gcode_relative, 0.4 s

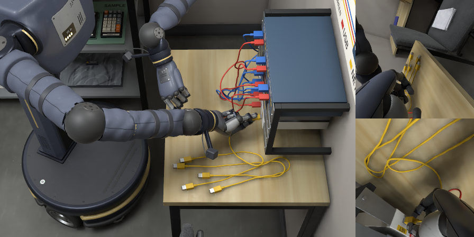R 681 22 95, 68 73 5, -8 14 -99, 0, tips 15 37 123, 16 59 125, 7 45 62, -10 42 56, -22 42 51. L 467 -4 80, 46 20 -87, -39 92 0, 15, tips 17 -25 106, 17 -68 108, 6 -43 74, -10 -40 66, -21 -39 59. Camera 886 -827 1394, -26 49 -84, 90 43 -3

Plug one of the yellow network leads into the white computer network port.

T1 G91 G1 X11.8 Y4.3 Z0.4
T2 G91 G1 X-0.2 Y-0.3 Z0.0 A0.0 B0.0 C0.0 S15.8
